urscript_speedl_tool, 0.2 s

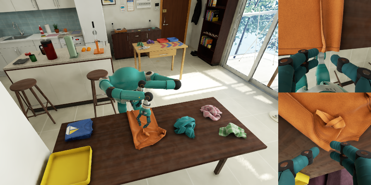R -12 839 752, -21 93 -30, 90 6 -44, 20, tips 0 -19 145, 12 18 146, -12 18 146. L -81 868 1026, -33 94 -6, -92 -34 -19, 22, tips 0 20 145, 12 -19 146, -12 -19 146. Base. Camera 959, -3 58 82, 100 5 0

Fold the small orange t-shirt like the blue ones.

speedl(in_tool([-0.037, -0.026, 0.040, -0.34, 0.28, -0.40]), a=5) # right
rq_move(214) # right
set_thumb([0.000, 0.000, 0.000]) # right
set_index([0.000, 0.000, 0.000]) # right
set_middle([0.000, 0.000, 0.000]) # right
speedl(in_tool([0.080, -0.121, -0.073, 0.36, 0.01, -0.09]), a=5) # left
rq_move(194) # left
set_thumb([0.000, 0.021, -0.003]) # left
set_index([0.000, -0.026, 0.000]) # left
set_middle([0.000, -0.022, 0.000]) # left
set_base([0.000, 0.000, 0.00])
